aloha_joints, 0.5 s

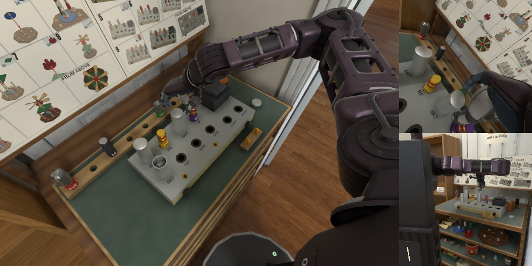R joints 60 88 -68 123 55 -59 52, 433 -369 167, 0 0 -100, 99 -13 0, 51, tips 13 8 104, 20 71 105, 5 71 105, -8 34 55, -18 33 50. Torso joints 698. Base. Camera 255 -15 614, 17 -54 -83, -96 -29 -1
[1.051, 1.542, -1.189, 2.152, 0.966, -1.029, 0.912, 0.63, 0.013, 0.008, 0.104, 0.020, 0.071, 0.105, 0.005, 0.071, 0.105, -0.008, 0.034, 0.055, -0.018, 0.033, 0.050, 0.698, 0.000, 0.000, 0.000]

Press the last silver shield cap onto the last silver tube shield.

[1.083, 1.826, -1.278, 1.985, 1.450, -0.725, 0.229, 0.63, 0.013, 0.007, 0.104, 0.020, 0.071, 0.105, 0.005, 0.071, 0.105, -0.008, 0.034, 0.055, -0.017, 0.033, 0.050, 0.696, 0.000, 0.000, 0.000]
